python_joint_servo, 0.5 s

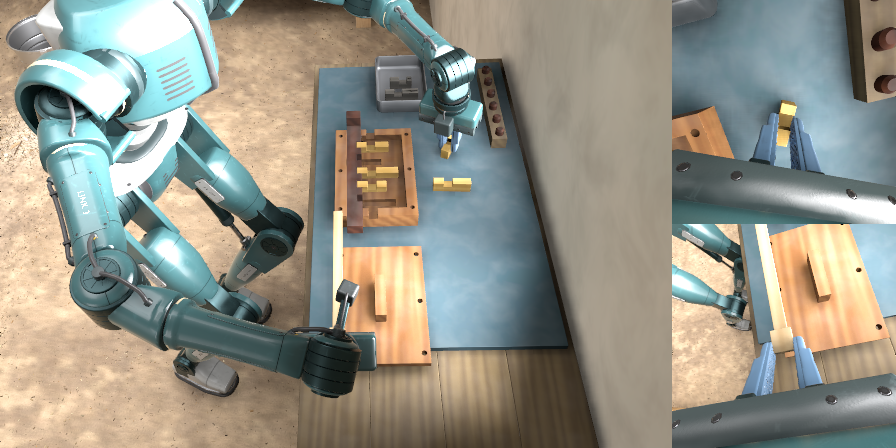R joints 77 51 -77 56 -64 98 -104, 511 -345 890, -21 55 -81, 94 34 -1, 23. L joints 73 25 -76 72 66 -98 127, 557 180 837, 1 16 -99, 99 -12 -1, 15. Torso joints 342. Base. Camera 714 -782 1756, -25 58 -77, 94 34 -5
right.servo_j([1.336, 0.896, -1.336, 0.971, -1.112, 1.713, -1.817])
right.gripper.move(0.023)
left.servo_j([1.282, 0.439, -1.330, 1.257, 1.160, -1.704, 2.223])
left.gripper.move(0.015)
torso.move(0.342)
base.move(0.000, 0.000, 0.000)

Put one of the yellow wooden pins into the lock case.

right.servo_j([1.337, 0.895, -1.335, 0.969, -1.111, 1.714, -1.817])
right.gripper.move(0.007)
left.servo_j([1.344, 0.505, -1.338, 1.557, 1.227, -1.774, 2.087])
left.gripper.move(0.007)
